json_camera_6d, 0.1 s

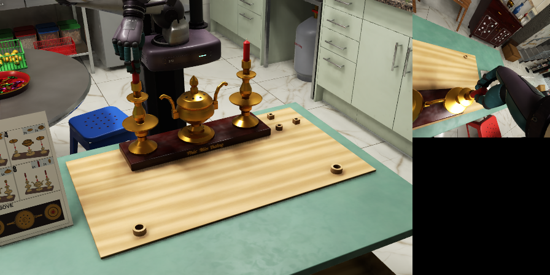R -198 -197 1355, -1 87 50, -16 49 -86, 11, tips 15 32 125, 24 56 125, 6 60 125, -11 43 56, -22 42 51. Base. Camera 809, -3 -86 -50
{"arm": {"position": [-0.198, -0.197, 1.355], "rotation": [0.987, 0.088, -0.136, -0.162, 0.491, -0.856], "gripper": 0.011, "thumb": [0.015, 0.032, 0.125], "index": [0.024, 0.056, 0.125], "middle": [0.006, 0.060, 0.125], "ring": [-0.011, 0.043, 0.056], "little": [-0.022, 0.042, 0.051]}, "base": [0.000, 0.000, 0.000]}

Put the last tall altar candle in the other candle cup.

{"arm": {"position": [-0.198, -0.193, 1.358], "rotation": [0.987, 0.089, -0.136, -0.162, 0.491, -0.856], "gripper": 0.000, "thumb": [0.017, 0.051, 0.118], "index": [0.022, 0.047, 0.122], "middle": [0.006, 0.050, 0.121], "ring": [-0.011, 0.043, 0.055], "little": [-0.022, 0.042, 0.051]}, "base": [0.000, 0.000, 0.000]}
